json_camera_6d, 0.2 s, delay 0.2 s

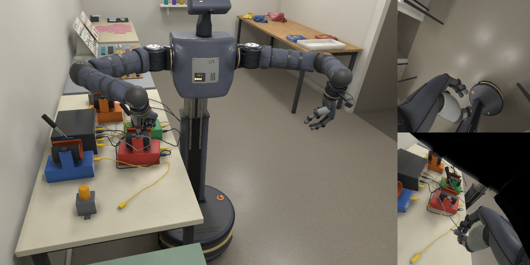R -221 4 1132, -15 86 49, 19 -46 87, 6, tips 13 35 124, 23 55 126, 7 57 125, -11 42 56, -22 42 51. L 450 -35 1203, -69 55 47, -72 -40 -57, 29, tips 15 -25 124, 23 -68 126, 6 -69 125, -10 -40 66, -22 -39 59. Base. Camera 1711, 4 -85 -52
{"right": {"position": [-0.221, 0.004, 1.132], "rotation": [-0.970, -0.224, 0.098, 0.194, -0.460, 0.867], "gripper": 0.006, "thumb": [0.013, 0.035, 0.124], "index": [0.023, 0.055, 0.126], "middle": [0.007, 0.057, 0.125], "ring": [-0.011, 0.042, 0.056], "little": [-0.022, 0.042, 0.051]}, "left": {"position": [0.450, -0.035, 1.203], "rotation": [0.124, 0.730, -0.673, -0.717, -0.402, -0.569], "gripper": 0.029, "thumb": [0.015, -0.025, 0.124], "index": [0.023, -0.068, 0.126], "middle": [0.006, -0.069, 0.125], "ring": [-0.010, -0.040, 0.066], "little": [-0.022, -0.039, 0.059]}, "base": [0.000, 0.000, 0.000]}

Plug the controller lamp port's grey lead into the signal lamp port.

{"right": {"position": [-0.228, 0.024, 1.138], "rotation": [-0.977, -0.202, 0.062, 0.151, -0.465, 0.872], "gripper": 0.000, "thumb": [0.017, 0.056, 0.117], "index": [0.022, 0.045, 0.121], "middle": [0.005, 0.048, 0.121], "ring": [-0.011, 0.043, 0.056], "little": [-0.021, 0.041, 0.052]}, "left": {"position": [0.450, -0.036, 1.203], "rotation": [0.124, 0.730, -0.672, -0.717, -0.402, -0.569], "gripper": 0.029, "thumb": [0.014, -0.024, 0.124], "index": [0.023, -0.069, 0.126], "middle": [0.006, -0.069, 0.125], "ring": [-0.010, -0.040, 0.066], "little": [-0.021, -0.039, 0.058]}, "base": [0.000, 0.000, 0.000]}
